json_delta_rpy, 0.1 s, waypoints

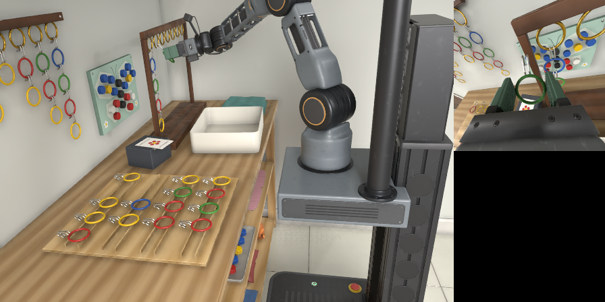R 593 -260 366, 97 16 -21, 13 -98 -15, 54. Base. Camera 96 1028 580, 22 -89 -40, -98 -21 -7

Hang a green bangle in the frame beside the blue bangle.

{"arm": {"position": {"x": 18.6, "y": -71.4, "z": 6.2}, "rotation": {"roll": -2.5, "pitch": -13.0, "yaw": -3.1}, "grip": 0.53}, "base": {"forward": 0.0, "left": 0.0, "turn_left": -0.1}}
